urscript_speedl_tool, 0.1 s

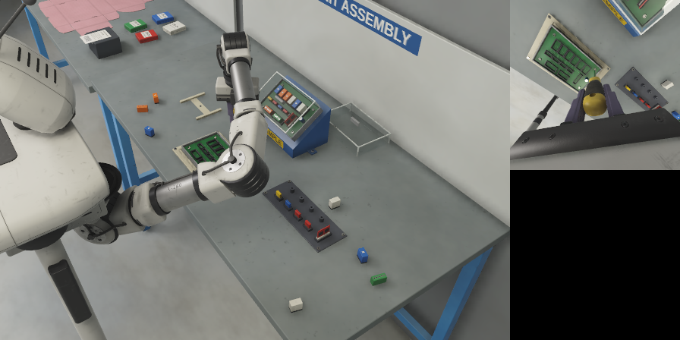R -54 840 1121, 2 100 1, 100 -2 -6, 31. Base. Camera 1044, -1 68 74, 100 1 0

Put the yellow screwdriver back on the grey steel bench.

speedl(in_tool([0.000, -0.001, -0.073, 0.00, 0.00, 0.00]), a=5)
rq_move(205)
set_base([0.000, 0.000, 0.00])
